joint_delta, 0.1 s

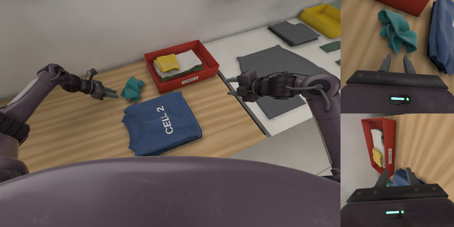R joints -1 50 9 117 -68 -19 -27, 507 -263 200, 58 41 -71, -58 -41 -71, 50. L joints 47 49 -52 52 -66 19 25, 574 314 51, 24 -63 -73, -85 -51 16, 35. Torso joints 805. Base. Head 0 62. Camera 120 0 677, 47 0 -88, 0 -100 0

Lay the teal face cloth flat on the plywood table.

L498495502496504502503500 B500500500
